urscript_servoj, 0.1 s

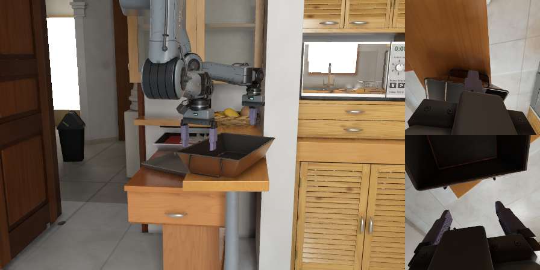R joints -6 15 -67 106 0 -89 15, 150 30 302, 0 1 -100, 80 -60 0, 94. L joints 14 5 23 73 15 -87 15, 465 449 301, 0 0 -100, 80 -59 0, 0. Torso joints 786. Base. Camera -46 -1221 597, 16 97 -20, 99 -16 0
servoj([-0.1095, 0.2608, -1.1735, 1.8459, -0.0007, -1.5582, 0.2553]) # right
rq_move(0) # right
servoj([0.2365, 0.0903, 0.4005, 1.2692, 0.2612, -1.5234, 0.2639]) # left
rq_move(255) # left
set_torso([0.786])
set_base([0.000, 0.000, 0.0000])

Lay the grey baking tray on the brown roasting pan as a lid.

servoj([-0.1103, 0.2619, -1.1765, 1.8463, 0.0002, -1.5579, 0.2574]) # right
servoj([0.2331, 0.0898, 0.4014, 1.2716, 0.2610, -1.5239, 0.2631]) # left
rq_move(252) # left
set_base([-0.002, 0.000, 0.0037])
